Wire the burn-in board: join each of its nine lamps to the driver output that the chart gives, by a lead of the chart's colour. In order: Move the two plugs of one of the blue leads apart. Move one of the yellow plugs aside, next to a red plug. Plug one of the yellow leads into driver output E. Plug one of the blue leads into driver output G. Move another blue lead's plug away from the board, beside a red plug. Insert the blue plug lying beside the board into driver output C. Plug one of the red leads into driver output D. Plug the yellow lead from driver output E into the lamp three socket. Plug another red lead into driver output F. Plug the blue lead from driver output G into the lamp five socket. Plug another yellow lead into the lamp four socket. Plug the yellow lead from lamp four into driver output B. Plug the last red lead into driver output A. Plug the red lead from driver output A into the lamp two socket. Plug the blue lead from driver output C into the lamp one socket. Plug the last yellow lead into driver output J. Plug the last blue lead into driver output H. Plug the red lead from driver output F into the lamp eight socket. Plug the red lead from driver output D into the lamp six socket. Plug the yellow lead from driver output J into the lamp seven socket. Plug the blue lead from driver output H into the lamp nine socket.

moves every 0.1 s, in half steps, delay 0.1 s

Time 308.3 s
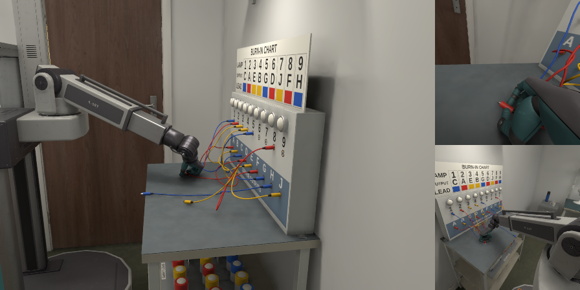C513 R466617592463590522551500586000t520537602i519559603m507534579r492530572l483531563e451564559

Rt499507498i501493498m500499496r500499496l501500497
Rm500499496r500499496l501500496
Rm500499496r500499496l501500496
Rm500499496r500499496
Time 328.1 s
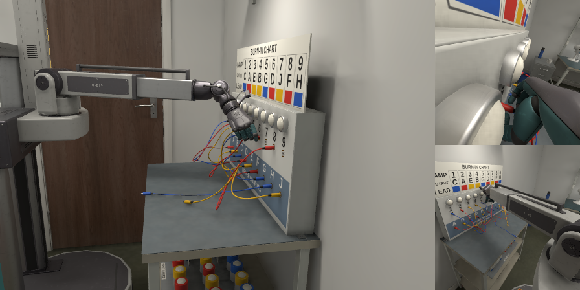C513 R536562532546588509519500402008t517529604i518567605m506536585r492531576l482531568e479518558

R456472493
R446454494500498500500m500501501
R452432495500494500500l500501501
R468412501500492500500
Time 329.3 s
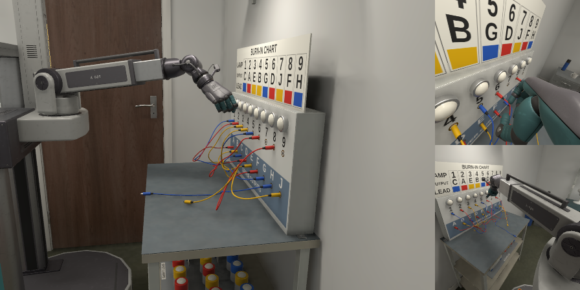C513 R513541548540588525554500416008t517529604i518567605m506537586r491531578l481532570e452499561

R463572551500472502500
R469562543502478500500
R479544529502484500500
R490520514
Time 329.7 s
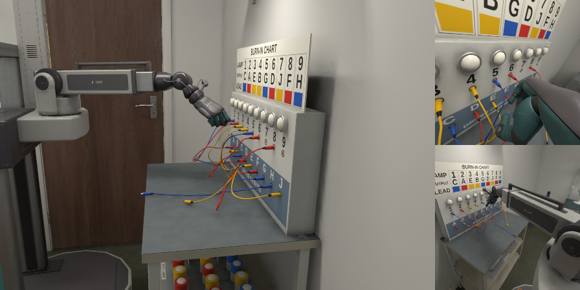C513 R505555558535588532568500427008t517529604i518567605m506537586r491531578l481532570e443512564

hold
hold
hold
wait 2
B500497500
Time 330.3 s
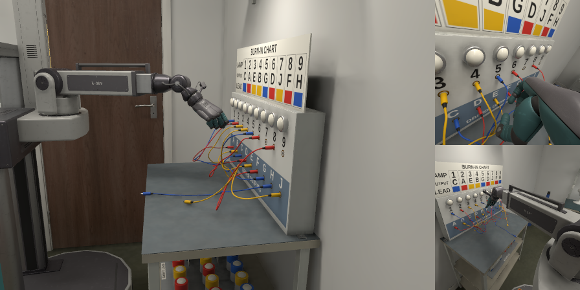C513 R504556559534588533570500428008t517529604i518567605m506537586r491531578l481532570e441514564

B499491500
B497483500
B496476500
B496470500
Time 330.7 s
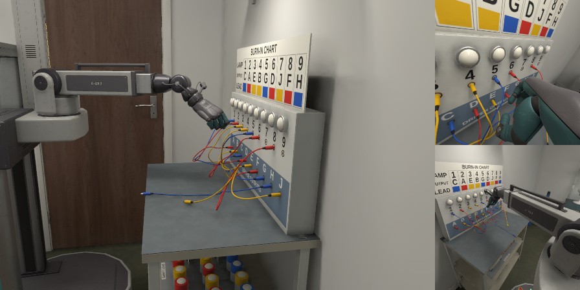C513 R505556554534588532569500428008t517529604i518567605m506537586r491531578l481532570e442514561

B495465500
B494459500
B493453500
B492448500
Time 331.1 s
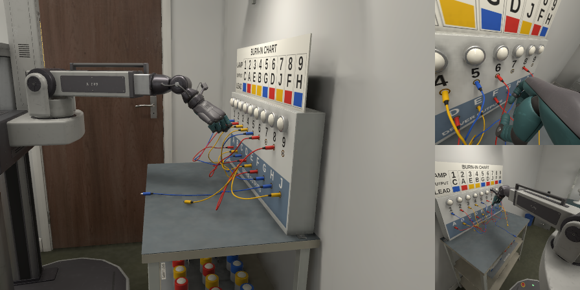C513 R507556539534588532569500428008t517529604i518567605m506537586r491531578l481532570e443514546

B491443499
B491440499
B491437500
B491435500
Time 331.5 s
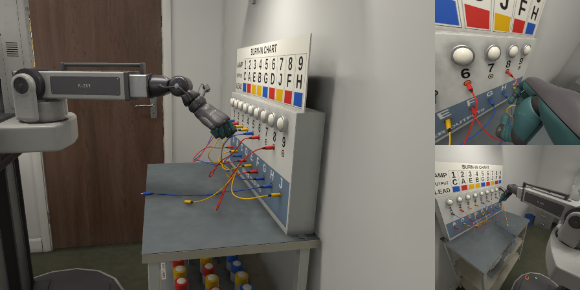C513 R510556513534588532569500428008t517529604i518567605m506537586r491531578l481532570e446514522

B490433500
B490432500
B490432500
B490433500
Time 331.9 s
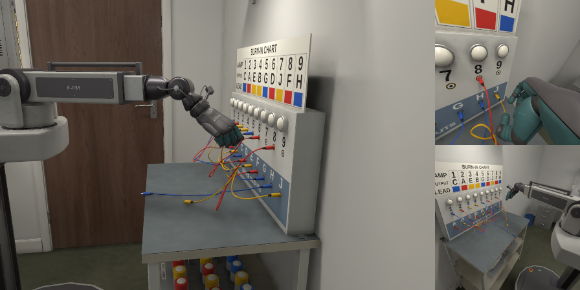C513 R513556485534588532569500428008t517529604i518567605m506537586r491531578l481532570e450514494

B490435500
B490437499
B491439499
B492443500
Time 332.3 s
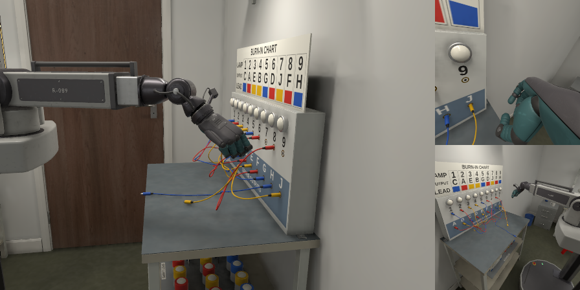C513 R516556457534588532569500428008t517529604i518567605m506537586r491531578l481532570e453514466

B492447500
B493452500
B494457500
B494463500
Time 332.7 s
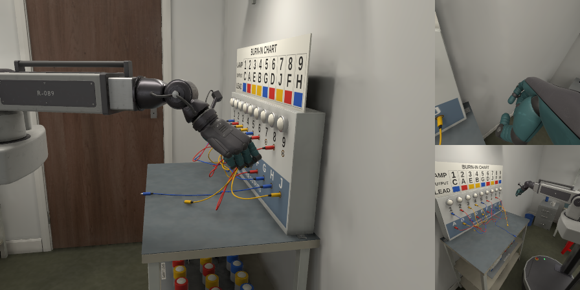C513 R519556435534588533569500428008t517529604i518567605m506537586r491531578l481532570e456514443

B495469500
B496475500
B497482500
B498489500
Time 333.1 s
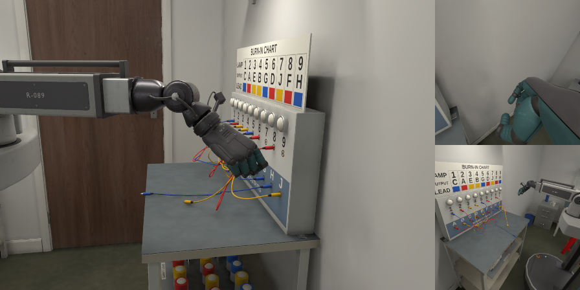C513 R520556423534588533569500428008t517529604i518567605m506537586r491531578l481532570e457514429

hold
hold
R500502506500498500500
R495510520500488500500
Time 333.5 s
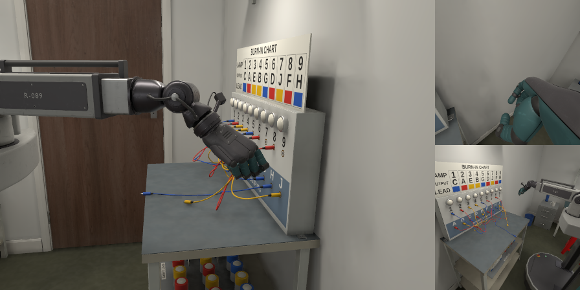C513 R520556421534588533569500428008t517529604i518567605m506537586r491531578l481532570e457514427

R487520538500476502500
R480532559500464502500
R476540573502456502500
R471544585502448502500
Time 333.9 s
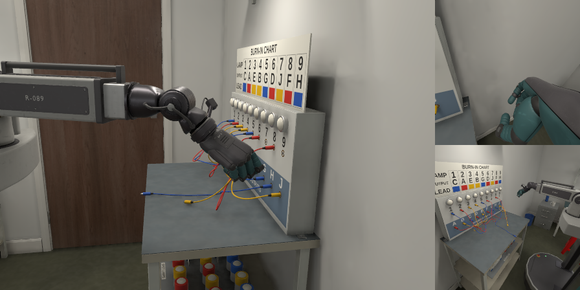C513 R517561431526589538582501443008t517529604i518567605m506537586r491531578l481532570e455516428

R467548593500444502500
R463550597500442502500
R461550597502442502500
R461550597502444502500
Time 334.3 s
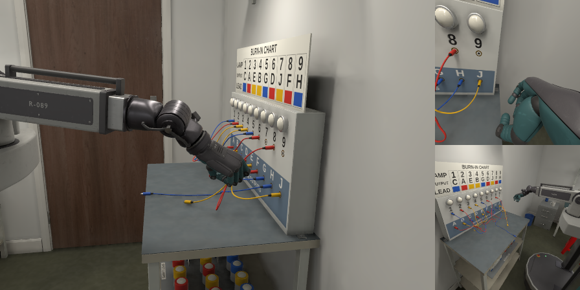C513 R509571451508589545598501480008t517529604i518567605m506537586r491531578l481532570e452524433

R459550597500444500500
R457550597500446500500
R457548597500446500500
R457548597500446500500
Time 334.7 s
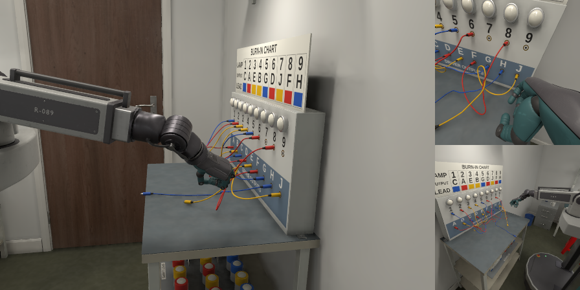C513 R499581471490589544598501519008t517529604i518567605m506537586r491531578l481532570e452532440

R457550597500448500500
R457550597500450500500
R455552597500450500500
R457554595500450500500
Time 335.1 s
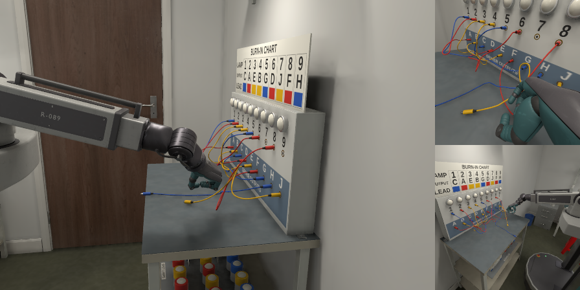C513 R489592492476590537584501554008t517529604i518567605m506537586r491531578l481532570e455541452

R459556591500452500500
R466560577502460500500
R474562557502470500500
R485558532500482500500
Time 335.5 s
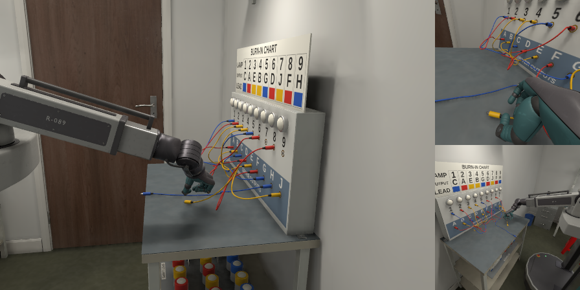C513 R480604509466590527564500577008t517529604i518567605m506537586r491531578l481532570e458550465

R495548516500490500500
R500528504
hold
hold
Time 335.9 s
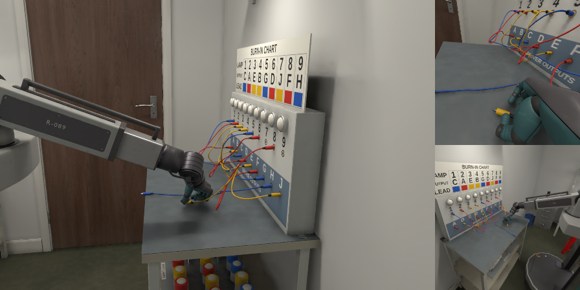C513 R478612512465590525558500581008t517529604i518567605m506537586r491531578l481532570e460559470

hold
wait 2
R502500498
hold
hold
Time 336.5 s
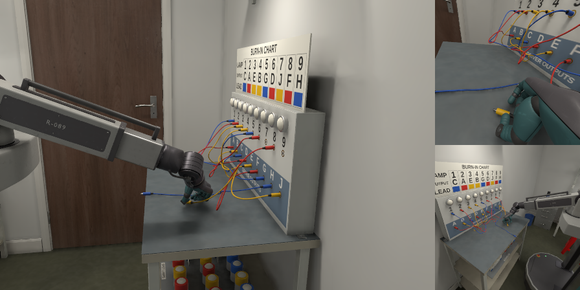C513 R478612512465590525558500581008t517529604i518567605m506537586r491531578l481532570e460559469

hold
R502506500500496500500
R500518500500486502500
R500526500500484502500t500501500i500499500
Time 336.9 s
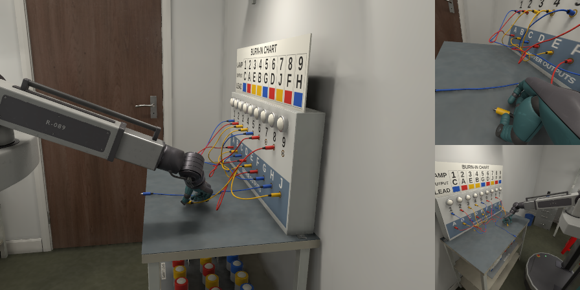C513 R478613512464590524557500582008t517529604i518567605m506537586r491531578l481532570e461559469

R502528500t501504499i501496498m500499498r500500498l501500499
R502522498t500503500i500497499m500500501r501500500l501500501
R500516498500498500500t500503499i500497499m500499500r500500499l501500500
Rt500510497i501490497m500499497r500499497l501500498
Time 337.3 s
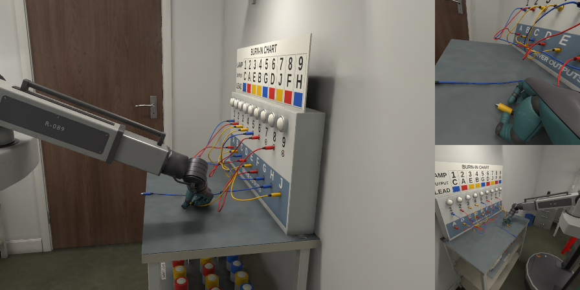C513 R478617512462590523552500586005t518530603i519565603m506536586r491531578l482532570e464563470

R500512500500500500500t501517493i503484492m500498496r500499496l501499496
Rt501520491i503482490m500498496r500499496l502499496
Rt500516494i501488493m500498496r500499496l502500496
Rt500512497i500493497m500498496r500499496l502500496
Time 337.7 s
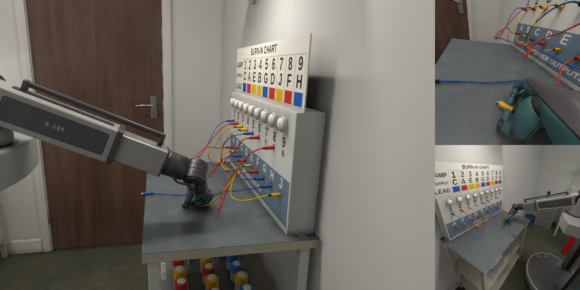C513 R478617512463590522551500586000t519535601i521557601m506534582r491530574l483531565e464564470

R502510502t499507499i499496500m500499496r500499496l501499496
R502512502t499502501i498499501m500499496r500499496l500499496
Rt498500502i498501502m500499496r500499496l500499496
Ri499500501m500500498r500500497l500501500
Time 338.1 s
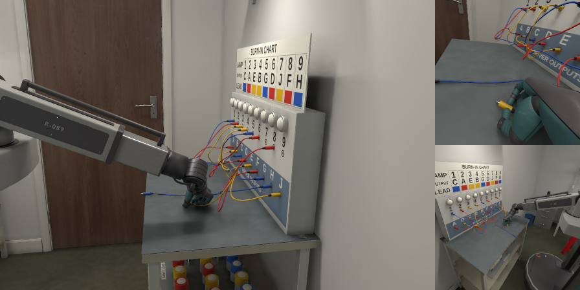C513 R478617512463590522551500586000t520537602i520558603m506532577r492529570l484530560e464564470

Rm500501502r500501501l500501505
Rm500502505r500501504l500501507
Rm500502506r500501504l500501507
Rm500502505r500501503l500501505
Rt498500501m500501504r500501502l499501504
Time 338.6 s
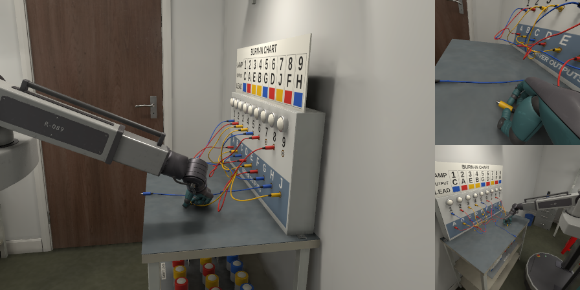C513 R478617512463590522551500586000t520537602i519559603m506534580r492530573l483531565e464564470

R500512502t498503500i500497500m500501501r499500500l500501502
Rt499506498i501494498m500499497r500499496l501500498
R502510502t499507498i501493497m500498496l501499496
Rm500499496r500499496
Rm500499496r500499496l501500496
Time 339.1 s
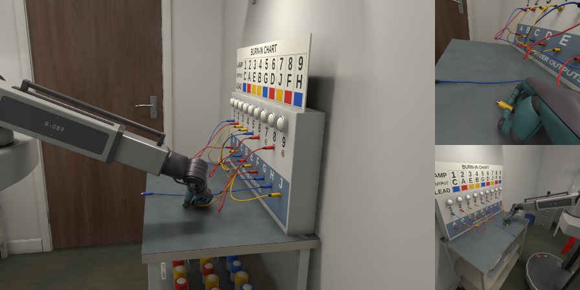C513 R478617512463590522551500586000t520537602i520558603m507534580r492530572l483531564e464563470

Rm500499496r500499496l501500496
Rm500499496r500499496l501500496
Rm500499496r500499496l501500497
R502500500t499509496i501492496m500499496r500500496l500500497
R502496500i501491496m500500496r500500496
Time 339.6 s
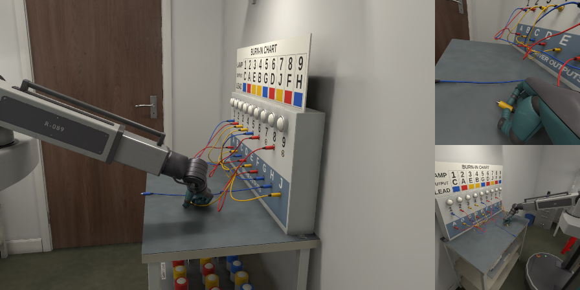C513 R478617512463590522551500586000t519537602i519558603m507532575r492528568l483531559e464563470

R502492502t500510495i502491495
R500480500m500500498r500500497
R500472500t501507497i501494497
R502480498t501504498i499497498m500500499
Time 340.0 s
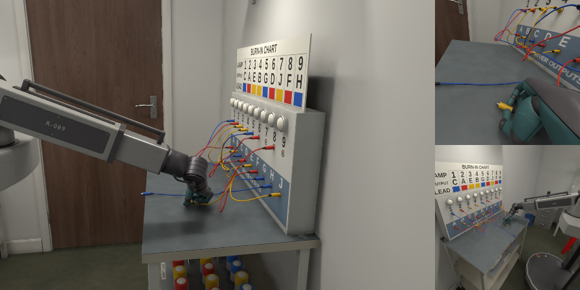C513 R478615512463590522551500586000t518537603i520558603m507532571r492528564l483531557e463561470

hold
hold
Ri501496498
R500496500t501505497i501495497m500500501r500501499l501500501
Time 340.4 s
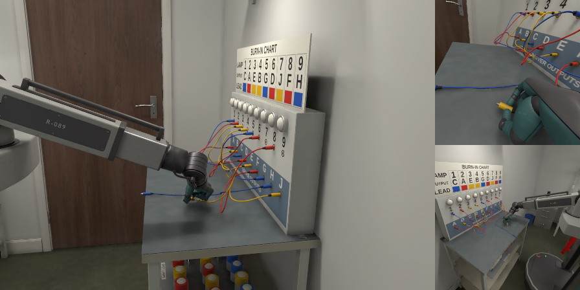C513 R478612512463590522551500586000t518537604i519559604m507532570r492528564l483531556e463559470

R502478500500502500500t501508496i501492496
R504456500500506500500t501508495
R512432498502516502500t502509495
R520420497502528504500i502492495m500500499
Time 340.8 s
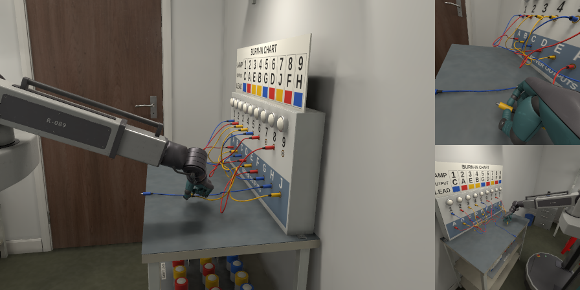C513 R479607512463590523553500585000t518537603i519558603m507532570r492529564l483531556e463555469

R528426497504544504500t502511495i502491495
R536442497504556504500t501512493i502490494
R538454497506562504500t502514491i502488492
R540460499506562502500t503516490i503486491
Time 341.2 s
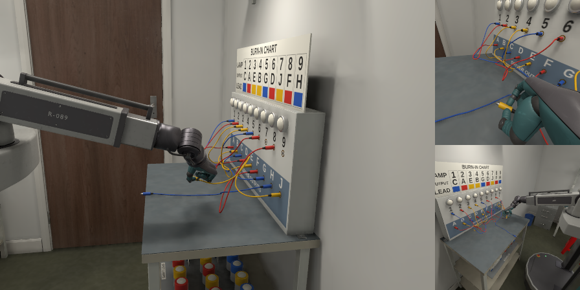C513 R484592512469589535575500566000t518538604i519558603m507532570r492529564l483531556e458543468

R540464499506562502500t503517489i504485490
R540466499504564502500t503519487i504484489
R538468499504564500500t503519486
R538468499504564500500
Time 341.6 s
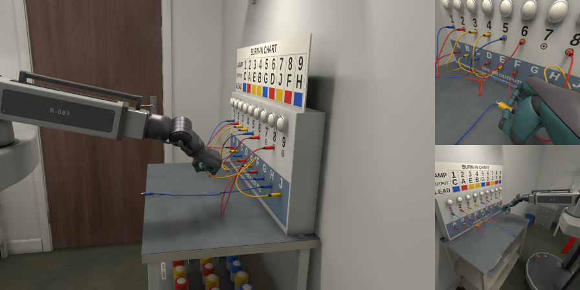C513 R493584512486586548597501526000t518538604i519557603m507532569r492529564l483531556e451537471

R540468499504564498500
R540468501504562498500
R540468503504562498500
R540470503502564498500
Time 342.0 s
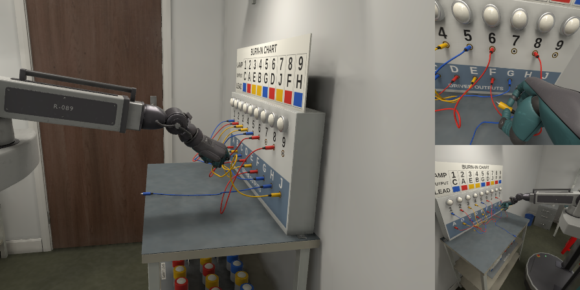C513 R502577512509585552598501481000t519538604i519557603m507532569r492529564l483531556e446532479

R542470501502564498500
R542468501504564496500
R544470501504564496500
R544470503502564494500
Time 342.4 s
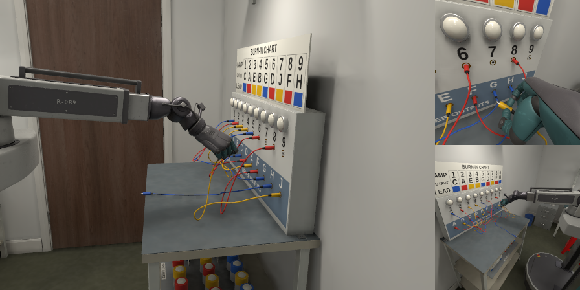C513 R511570512532584544579501439000t519538604i519557603m507532569r492529564l483531556e449527492

R546472503502562494500
R548472504502562494500
R554474506502556496500
R560480508500546496500t502520485i503486490
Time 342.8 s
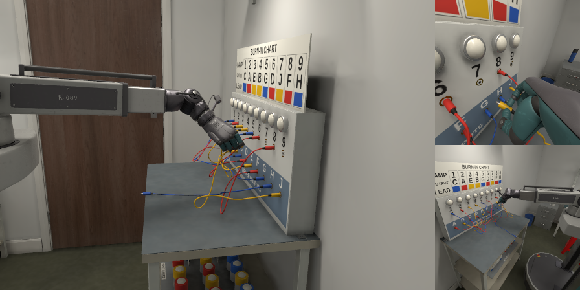C513 R521564512552581527545501411000t519538604i519557603m507532569r492529564l483531556e458523508

R558488506500530498500
R548492506500516498500
R528496503500508498500
Rt503516488i502489493l501500500
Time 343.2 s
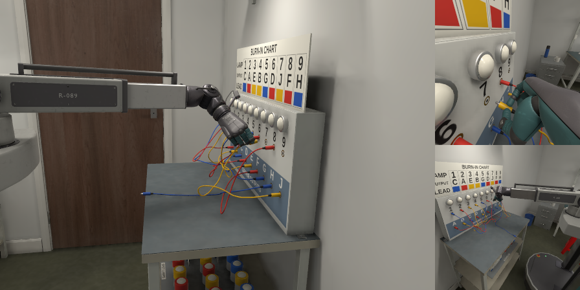C513 R532560513559580514523501403000t518538604i520557603m507532569r492529564l483531556e473521518

Rt503511492i501493497r499500498l500500499
Rt502510492i500495497
Rl500500501
Ri501494497l501500501
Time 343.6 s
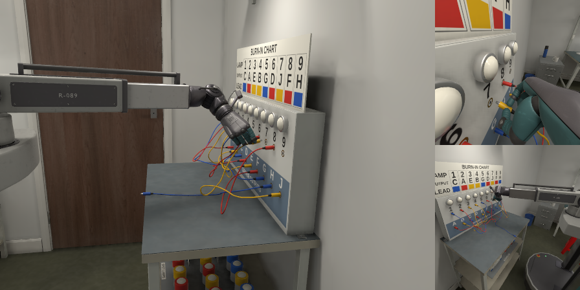C513 R533560513559579513521500402000t519538604i519557603m507532569r492529563l483531555e474521519

hold
R502500498500500504500
R506500498496496512500
R512500500495494522500
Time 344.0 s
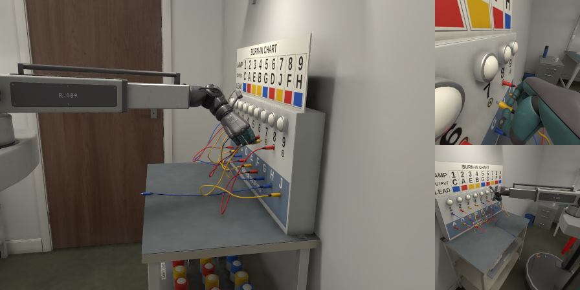C513 R533560513559580513521500402000t519538604i519558604m507532570r492529563l483531556e474521519

R514502502493494528500
R514502502493494528500
R512500500497496518500
R510498498
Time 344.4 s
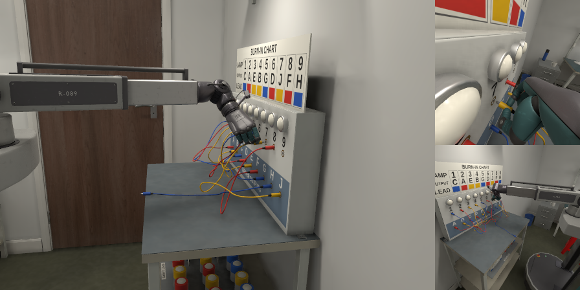C513 R535561514543590511525500403000t519538604i519558604m507532570r492529563l483531556e482517521

R506500498
R506500500
R506500500
R508500500t501511492i501492496
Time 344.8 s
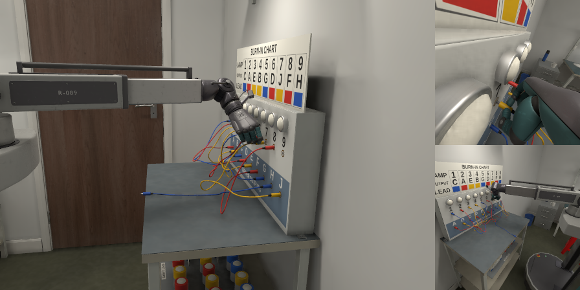C513 R536561514540591511526500403000t519538604i519558603m507532570r492529563l483531556e484516521

Rt502513491i502490495
Rt502515489i502489494
R504500498t503517487i503487492
Rt503519486i503485490
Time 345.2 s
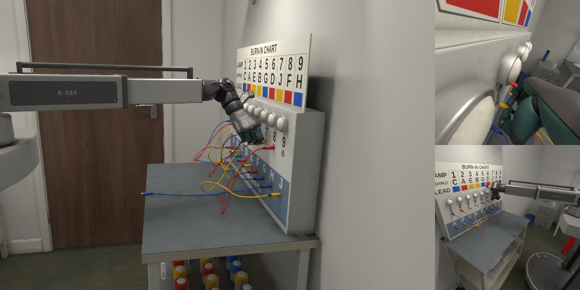C513 R537561514540591511526500403000t519538604i520558604m507532570r492529563l483531556e485516521

Rt503520484i503483488
Rt503521483
hold
hold
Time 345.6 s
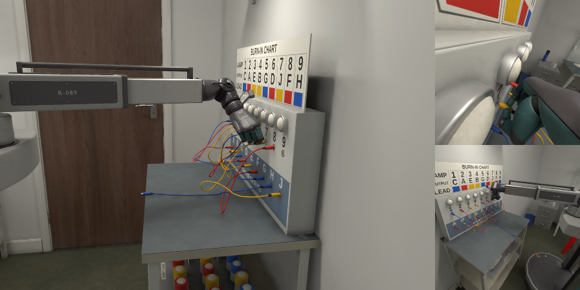C513 R537561514540591511526500403000t519538604i519558604m507532569r492529563l483531556e485516521

hold
R506500500t503522481i504482487
R508498502
R510498502
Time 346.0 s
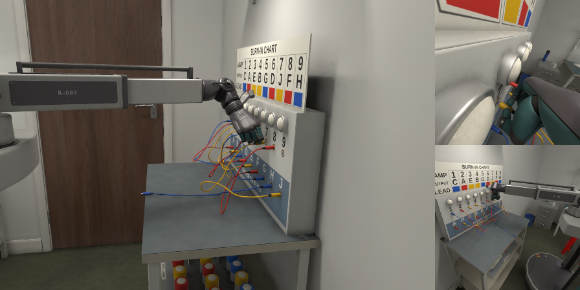C513 R537561514540591511526500403000t519539604i519558604m507532569r492529563l483531556e485516521

R512500502
R514502502
R516502501
R516502501
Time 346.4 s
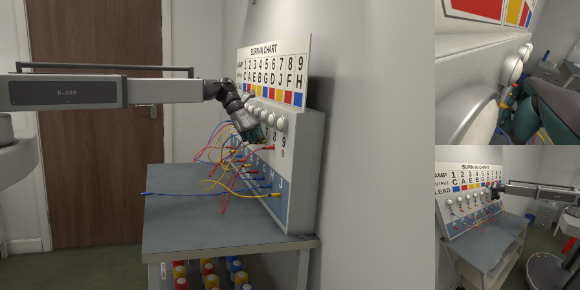C513 R537561514540591511526500403000t518539604i519558604m507532569r492529563l483531556e486516521

R516504501
hold
R514502502t504521484i505480484
hold
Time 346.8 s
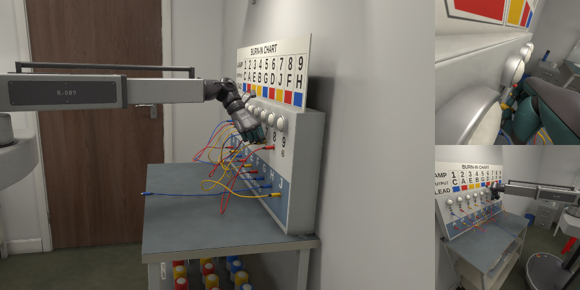C513 R538561514540591511526500403000t516539604i519558604m507532569r492529563l483531556e486516521

hold
hold
R512502502
R512500504
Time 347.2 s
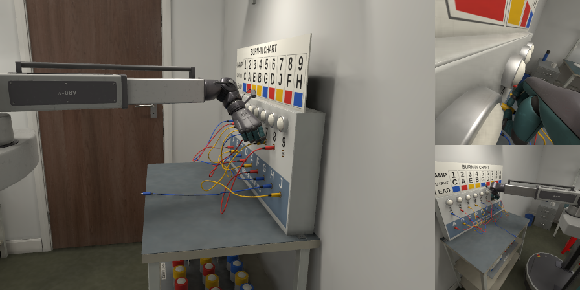C513 R538561514540591511526500403000t515539604i519558604m507532569r492529563l483531556e487516521

R512498504
hold
hold
R510500502
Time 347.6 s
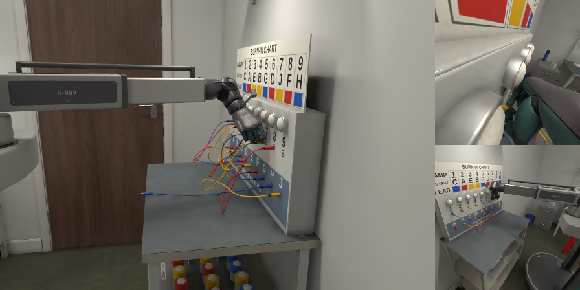C513 R539560514540591511526500403000t514539604i519558604m507532569r492529563l483531556e487516522

hold
hold
R504502500t505517488i503485489r500500499
R500502498500500500500t502506497i501494497r500500499l500500501
